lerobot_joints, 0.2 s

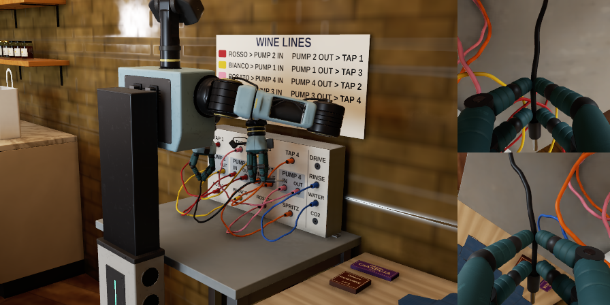R joints 74 48 -89 138 83 -103 57, 270 -167 231, -14 -22 -97, 82 53 -24, 1, tips 19 -8 132, 19 9 132, -19 10 132, -19 -10 131. L joints 64 40 -89 136 70 -98 61, 257 104 188, -8 8 -99, -82 57 12, 0, tips 19 6 132, 19 -9 132, -19 -9 131, -19 10 132. Torso joints 865. Base. Camera -906 -1302 663, 66 72 -21, 74 -68 1
{"right_j1.pos": 74.4, "right_j2.pos": 48.3, "right_j3.pos": -89.0, "right_j4.pos": 137.7, "right_j5.pos": 83.0, "right_j6.pos": -103.4, "right_j7.pos": 56.7, "right_grip.pos": 1, "right_thumb_x.pos": 18.9, "right_thumb_y.pos": -7.6, "right_thumb_z.pos": 132.4, "right_index_x.pos": 18.6, "right_index_y.pos": 9.4, "right_index_z.pos": 132.0, "right_middle_x.pos": -18.6, "right_middle_y.pos": 9.9, "right_middle_z.pos": 131.6, "right_ring_x.pos": -18.6, "right_ring_y.pos": -9.6, "right_ring_z.pos": 131.2, "left_j1.pos": 63.6, "left_j2.pos": 40.1, "left_j3.pos": -89.0, "left_j4.pos": 136.2, "left_j5.pos": 69.6, "left_j6.pos": -97.7, "left_j7.pos": 60.8, "left_grip.pos": 0, "left_thumb_x.pos": 19.1, "left_thumb_y.pos": 6.1, "left_thumb_z.pos": 132.0, "left_index_x.pos": 18.6, "left_index_y.pos": -9.2, "left_index_z.pos": 132.4, "left_middle_x.pos": -18.6, "left_middle_y.pos": -8.6, "left_middle_z.pos": 131.3, "left_ring_x.pos": -18.6, "left_ring_y.pos": 10.2, "left_ring_z.pos": 131.6, "t1.pos": 865.1, "forward.pos": 0.0, "left.pos": 0.0, "turn_left.pos": 0.0}

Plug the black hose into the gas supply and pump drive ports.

{"right_j1.pos": 74.7, "right_j2.pos": 48.4, "right_j3.pos": -88.8, "right_j4.pos": 137.9, "right_j5.pos": 83.5, "right_j6.pos": -103.5, "right_j7.pos": 56.8, "right_grip.pos": 0, "right_thumb_x.pos": 18.9, "right_thumb_y.pos": 0.5, "right_thumb_z.pos": 129.1, "right_index_x.pos": 18.6, "right_index_y.pos": -1.0, "right_index_z.pos": 127.8, "right_middle_x.pos": -18.6, "right_middle_y.pos": 1.4, "right_middle_z.pos": 128.4, "right_ring_x.pos": -18.6, "right_ring_y.pos": -1.6, "right_ring_z.pos": 128.1, "left_j1.pos": 63.8, "left_j2.pos": 40.2, "left_j3.pos": -88.6, "left_j4.pos": 136.4, "left_j5.pos": 70.1, "left_j6.pos": -97.9, "left_j7.pos": 60.8, "left_grip.pos": 0, "left_thumb_x.pos": 19.1, "left_thumb_y.pos": -0.5, "left_thumb_z.pos": 129.4, "left_index_x.pos": 18.6, "left_index_y.pos": 2.8, "left_index_z.pos": 127.4, "left_middle_x.pos": -18.6, "left_middle_y.pos": -0.3, "left_middle_z.pos": 128.1, "left_ring_x.pos": -18.6, "left_ring_y.pos": 1.1, "left_ring_z.pos": 127.6, "t1.pos": 839.2, "forward.pos": 0.0, "left.pos": 0.0, "turn_left.pos": 0.0}
